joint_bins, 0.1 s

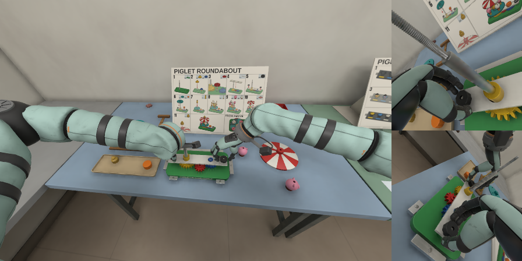R joints 94 45 -73 87 127 -65 -21, 547 -5 55, 0 0 -100, -5 100 0, 30, tips 12 18 104, 20 61 105, 5 61 105. L joints 104 63 -92 121 92 -107 153, 532 184 56, 0 0 -100, -84 -55 0, 30, tips 13 -18 104, 20 -61 105, 6 -61 105. Torso joints 137. Base. Head 11 26. Camera 229 18 469, 73 17 -67, 18 -98 -5

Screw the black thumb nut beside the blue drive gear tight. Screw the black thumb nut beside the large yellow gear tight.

128 128 128 128 128 128 128 69 128 130 128 128 126 128 128 126 128 128 128 128 128 128 128 128 71 128 126 128 128 130 128 128 130 128 128 128 128 128 128 128
